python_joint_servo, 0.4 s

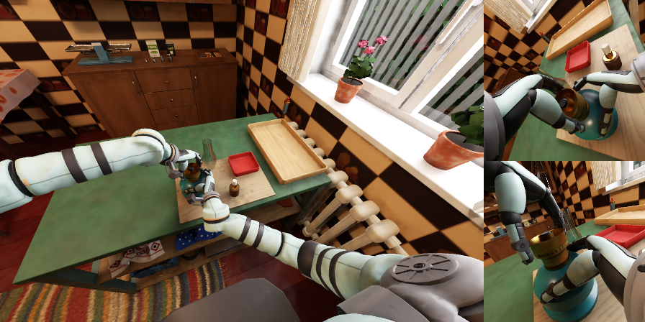R joints 26 11 -42 98 -25 -64 152, 542 -12 813, 68 61 -40, 69 -71 10, 81, tips 12 -13 102, 18 89 104, 4 91 105. L joints 87 41 -80 90 86 -52 37, 543 -9 868, -1 2 -100, -62 78 2, 67, tips 13 1 105, 18 -79 105, 3 -79 105. Torso joints 205. Base. Camera 150 -37 1327, 62 -26 -74, -33 -94 5
right.servo_j([0.454, 0.198, -0.741, 1.708, -0.444, -1.119, 2.650])
right.gripper.move(0.081)
right.move_thumb(0.012, -0.013, 0.102)
right.move_index(0.018, 0.089, 0.104)
right.move_middle(0.004, 0.091, 0.105)
left.servo_j([1.520, 0.708, -1.404, 1.574, 1.496, -0.914, 0.646])
left.gripper.move(0.067)
left.move_thumb(0.013, 0.001, 0.105)
left.move_index(0.018, -0.079, 0.105)
left.move_middle(0.003, -0.079, 0.105)
torso.move(0.205)
base.move(0.000, 0.000, 0.000)

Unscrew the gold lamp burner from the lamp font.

right.servo_j([0.454, 0.199, -0.745, 1.691, -0.451, -1.112, 2.656])
right.gripper.move(0.075)
right.move_thumb(-0.003, 0.016, 0.104)
right.move_middle(0.002, 0.055, 0.103)
left.servo_j([1.442, 0.528, -1.166, 1.103, 2.304, -1.354, -0.676])
left.gripper.move(0.061)
left.move_thumb(0.012, -0.003, 0.105)
left.move_index(0.018, -0.073, 0.105)
left.move_middle(0.003, -0.074, 0.105)
